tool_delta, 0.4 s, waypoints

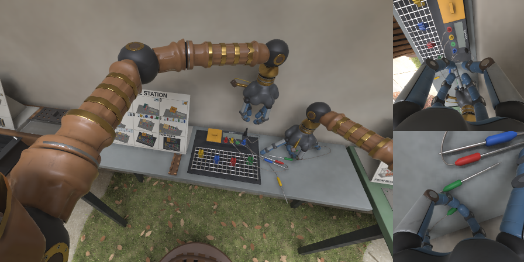R 475 769 499, 0 100 0, -9 0 100, 0, tips 0 -9 163, 146 0 158, 0 10 163, -146 0 157. L 245 556 544, 0 100 0, -39 0 92, 29, tips 0 24 179, 25 0 179, 0 -25 179, -25 0 179. Base. Camera 770, 0 77 64, 100 0 0

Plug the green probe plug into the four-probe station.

R500500500500500500501t500504497i492500506m500493495r507500506 L500500500500500500499t500500500i500500500m500500500r501500500 B500500500
